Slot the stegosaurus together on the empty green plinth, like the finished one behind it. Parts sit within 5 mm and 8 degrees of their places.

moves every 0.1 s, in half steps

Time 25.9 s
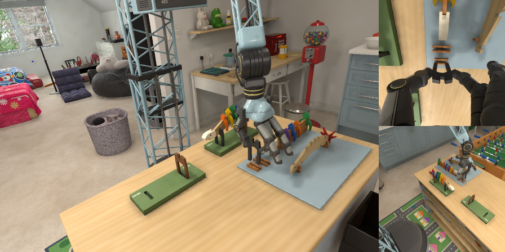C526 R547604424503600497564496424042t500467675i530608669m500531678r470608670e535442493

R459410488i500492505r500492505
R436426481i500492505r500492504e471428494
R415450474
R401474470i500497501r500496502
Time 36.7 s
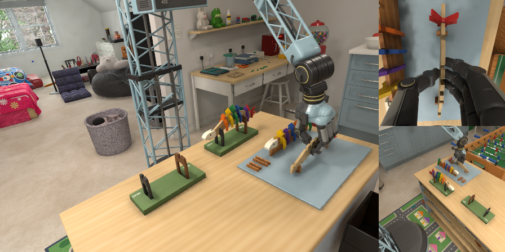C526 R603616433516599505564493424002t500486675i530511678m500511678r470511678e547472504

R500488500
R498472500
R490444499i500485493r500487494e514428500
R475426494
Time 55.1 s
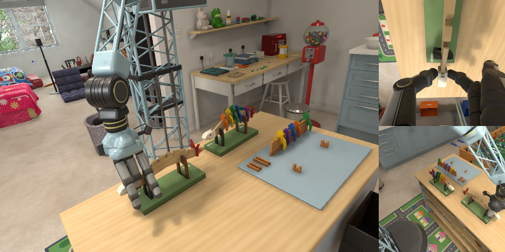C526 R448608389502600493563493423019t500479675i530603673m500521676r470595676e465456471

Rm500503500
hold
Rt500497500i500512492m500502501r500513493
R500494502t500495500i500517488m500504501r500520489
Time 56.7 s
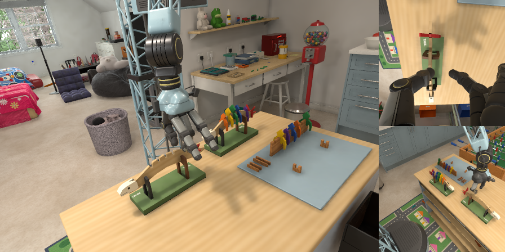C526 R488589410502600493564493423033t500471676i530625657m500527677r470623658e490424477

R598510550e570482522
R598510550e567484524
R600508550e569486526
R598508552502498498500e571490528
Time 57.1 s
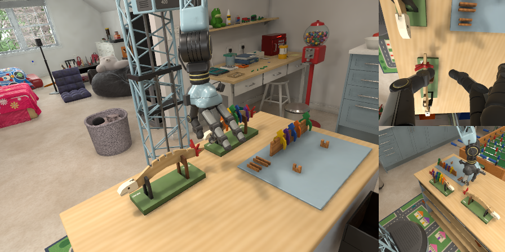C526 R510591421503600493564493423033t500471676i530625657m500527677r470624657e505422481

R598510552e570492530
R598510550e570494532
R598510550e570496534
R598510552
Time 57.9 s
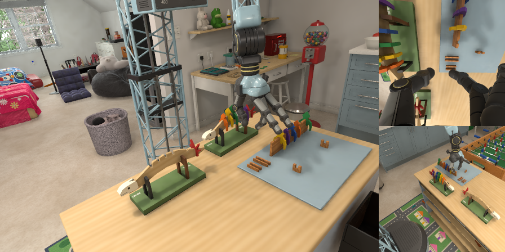C526 R552594443503600495565494424033t500471676i530625657m500527677r470624657e536423497

R598510550
R596508550
R596508552
R598510552e566514560
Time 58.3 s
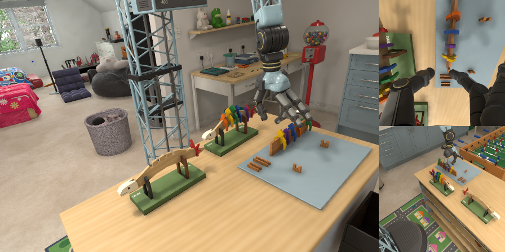C526 R573595455503600495565494424033t500471676i530625657m500527677r470624657e550425508

R600510550e566516564
R596510550e562520563
R592512547
R579518541
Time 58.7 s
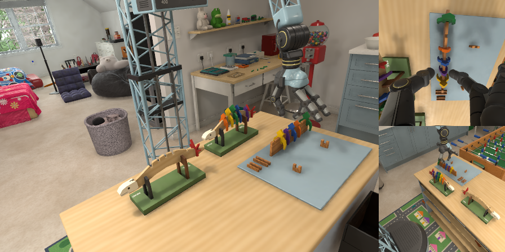C526 R593598465503600495565494424033t500471676i530625657m500527677r470625657e564430522

R564522533
R543524522
R523524511
R508518503
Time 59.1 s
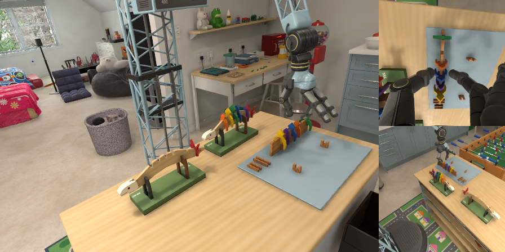C526 R601602469503600495565494424033t500471676i530625657m500527677r470625657e569436528

hold
hold
R500500500
hold
R502506498
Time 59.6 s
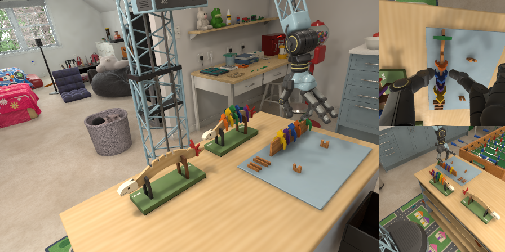C526 R601603469503600495565494424033t500471676i530625657m500527677r470625657e569437527

R502514498
R502526498
R502534498502500498500
R500534500t500502500m500498501
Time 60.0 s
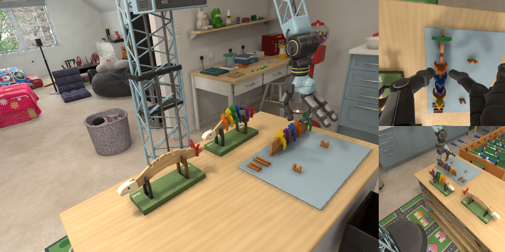C526 R602607469503600495565494424033t500471676i530625657m500527677r470625657e569442526

R498524500t500505499i500498501m500494499r500499501
R500514500t500502500i500500501m500500501r500500499
Rt500502499m500497499r500500499
Rt500499500m500501500r500501499
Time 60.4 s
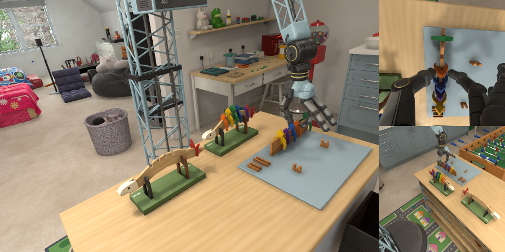C526 R602610469504600496565494424027t500474676i530624657m500524678r470624657e568445525

R500502500t500501500i500501500m500499500
Rt500504501m500496501
hold
Rt500505500m500495500
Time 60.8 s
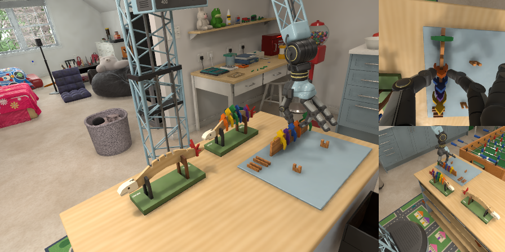C526 R602610469504600496565494424022t500476676i530625657m500521678r470625656e568445525

Rt500506500m500495500
Rt500506498i500499501m500491497r500499501
Rt500515493i500495504m500476489r500494505
Rt500523489i500493506m500464481r500493506
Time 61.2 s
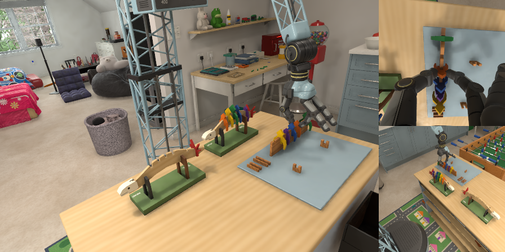C526 R602610469504600496565494424016t500479676i530623658m500518678r470623658e568445525

R500500500t500520491i500493506m500468484r500492506
R500488500t500521491i500492506m500468484r500492506
R500472500i500492506r500492506
R498446498i500492506m500467484r500492505
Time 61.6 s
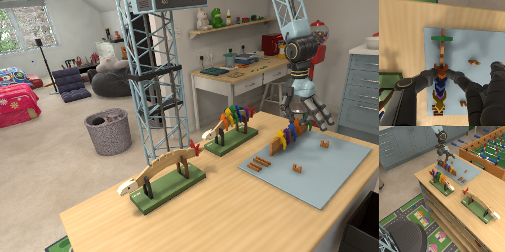C526 R602608469504600496565494424014t500480675i530614666m500518677r470613666e568442525

R494422497i500492505r500492505e500426514
R477412489i500492505r500492505
R458414482m500468484r500492505
R434432467i500494503r500492504
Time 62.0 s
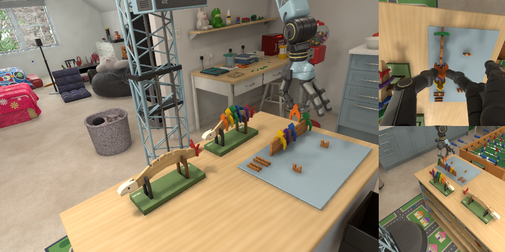C526 R597590467504600495565493424014t500480675i530605672m500517677r470603672e565425526

R417456458r500492504
R407478455i500496502r500494503
R406490452i500496502r500496502
R404496452
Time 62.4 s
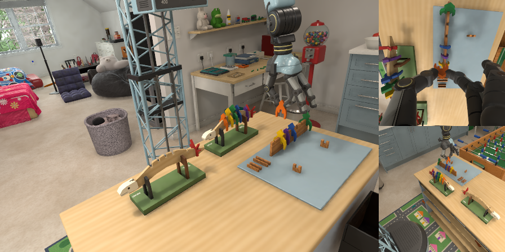C526 R579583457504600495565494424014t500480675i530599674m500517677r470596676e554416515

R404496452
R403494454i500497501e444482454
R404496452
R404496452502500502500
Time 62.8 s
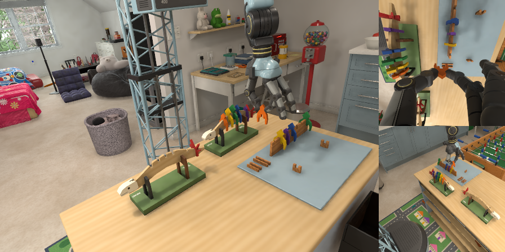C526 R558581447504600496565494424014t500480675i530595676m500517677r470595676e541412504

R401496454
R404494452
R404494452500502500500
R406494452
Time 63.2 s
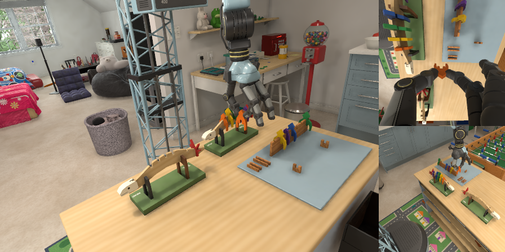C526 R537580437503600496565495424014t500480675i530595676m500517677r470595676e527411495

R405496454e438494469
R403496454e441498472
R403496454
R404496452
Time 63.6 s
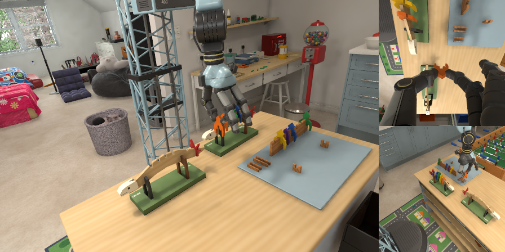C526 R516579427503600496564495424014t500480675i530595676m500517677r470595676e513411488

R404496452
R404494452500502502500
R405494454
R406496452
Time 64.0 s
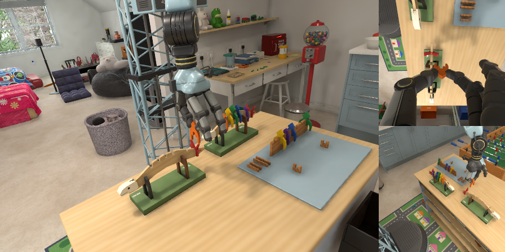C526 R496577416502600496564496423014t500480675i530595676m500517677r470595676e499413482

R404496452
R402498452e440514481
R405502454e442520482
R413516457e444532480
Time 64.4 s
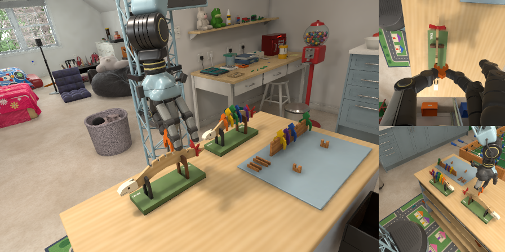C526 R475576406502600497564496423014t500480675i530595676m500517677r470595676e486417478

R422532463e448546479
R447546474500500500500e464550483
R474550486
R492540497
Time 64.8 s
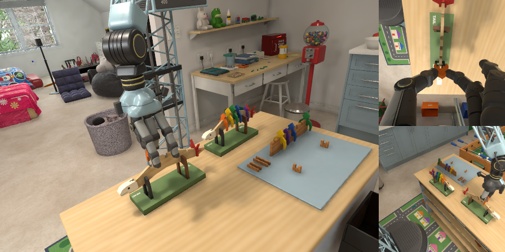C526 R463585400502600497564497423014t500480675i530595676m500517677r470595676e478428474

R498528500
R500514500
hold
hold
